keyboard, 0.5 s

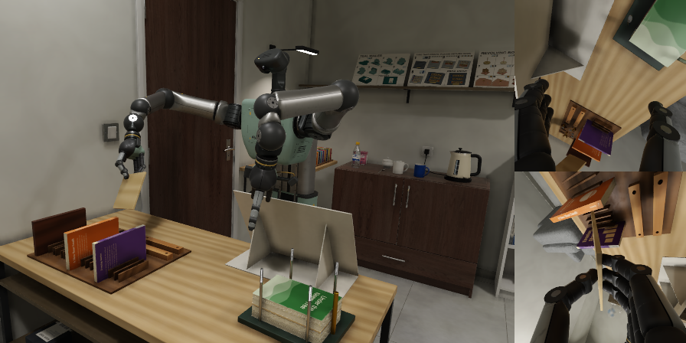R -452 303 1282, 12 75 -64, 74 36 56, 0, tips 0 -10 144, 23 7 147, 0 7 146, -23 7 147. L 10 327 1008, -13 96 26, -15 24 -96, 126, tips 0 81 142, 23 -80 144, 0 -79 143, -23 -79 144. Base. Camera 592, 1 21 98, 100 -4 0

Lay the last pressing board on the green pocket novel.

R> d85 r7 s3 k10 q39 j12 L> a72 r23 w88 i11 q15 j1
